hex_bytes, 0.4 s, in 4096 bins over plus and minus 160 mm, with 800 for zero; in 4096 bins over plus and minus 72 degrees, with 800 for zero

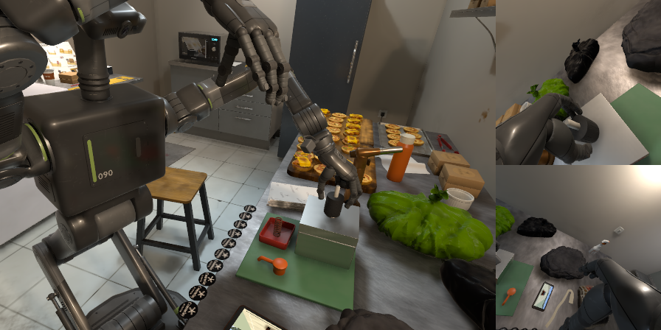R 8 104 465, 0 100 0, 78 0 -62, 96, tips 15 -12 123, 21 106 124, 4 106 125, -13 107 122, -28 104 102. L 264 433 665, -1 100 0, -93 -1 36, 54, tips 15 -12 125, 24 -82 126, 6 -82 126, -10 -40 66, -22 -40 59. Base. Camera 606, 3 46 89, 100 -7 0

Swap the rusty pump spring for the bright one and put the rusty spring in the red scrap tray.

7F78048018008008000008008008008008008008008008008008008008008008008047F77F88068042C670280080080080080080080080080080080080080480080D800800800
